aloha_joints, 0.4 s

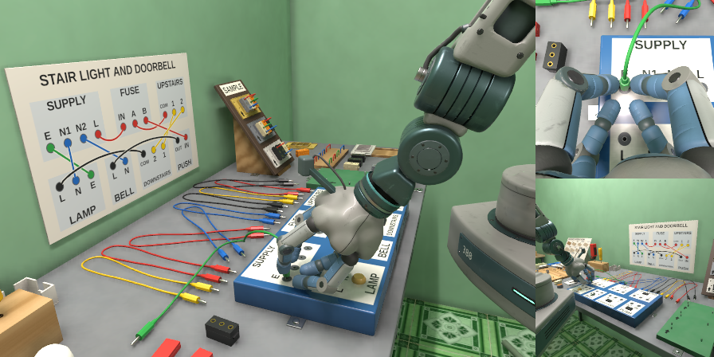R joints -90 120 20 139 3 -19 140, 424 -65 66, 54 -37 -76, -84 -28 -46, 23, tips 0 -22 157, 22 0 157, 0 21 157, -21 0 157. Torso joints 571. Base. Camera 551 449 396, -16 -93 -33, -98 18 -5
[-1.570, 2.094, 0.346, 2.419, 0.055, -0.332, 2.435, 0.15, 0.000, -0.022, 0.157, 0.022, 0.000, 0.157, 0.000, 0.021, 0.157, -0.021, 0.000, 0.157, 0.571, 0.000, 0.000, 0.000]

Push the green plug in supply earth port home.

[-1.372, 1.973, 0.307, 2.196, 0.001, 0.247, 2.360, 0.17, 0.000, -0.023, 0.157, 0.023, 0.000, 0.157, 0.000, 0.023, 0.157, -0.023, 0.000, 0.157, 0.571, 0.000, 0.000, 0.000]
